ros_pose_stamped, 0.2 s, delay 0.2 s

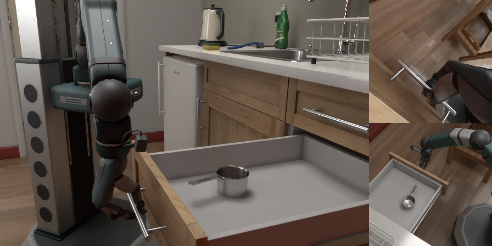R 484 -410 28, 39 46 -80, -56 -57 -60, 0, tips 16 34 123, 21 46 124, 5 45 122. Camera 816 -897 383, -40 87 -27, 91 42 0
pose: {position: {x: 0.4844, y: -0.4095, z: 0.0278}, orientation: {x: -0.880, y: 0.353, z: -0.098, w: 0.303}}
gripper: {position: 0.0000}
thumb: {thumb_x: 0.0160, thumb_y: 0.0341, thumb_z: 0.1232}
index: {index_x: 0.0212, index_y: 0.0465, index_z: 0.1244}
middle: {middle_x: 0.0052, middle_y: 0.0452, middle_z: 0.1223}

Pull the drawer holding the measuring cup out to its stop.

pose: {position: {x: 0.4772, y: -0.4155, z: 0.0323}, orientation: {x: -0.880, y: 0.353, z: -0.099, w: 0.302}}
gripper: {position: 0.0053}
thumb: {thumb_x: 0.0156, thumb_y: 0.0294, thumb_z: 0.1227}
index: {index_x: 0.0219, index_y: 0.0544, index_z: 0.1263}
middle: {middle_x: 0.0063, middle_y: 0.0539, middle_z: 0.1233}
